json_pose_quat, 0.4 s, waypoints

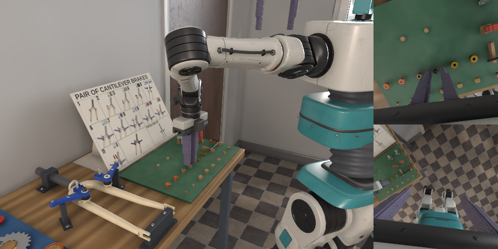R 365 73 470, 0 0 -100, 0 -100 0, 128. L 252 442 37, 0 0 -100, 50 -86 0, 22. Base. Camera -550 754 513, 87 -32 -37, -34 -94 1
{"right": {"position": [0.365, 0.073, 0.470], "rotation": [0.000, -1.000, 0.000, 0.000], "gripper": 0.128}, "left": {"position": [0.252, 0.442, 0.037], "rotation": [0.001, 0.965, 0.261, -0.001], "gripper": 0.022}, "base": [0.000, 0.000, 0.000]}

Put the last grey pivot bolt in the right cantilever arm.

{"left": {"position": [0.251, 0.442, 0.037], "gripper": 0.001}}
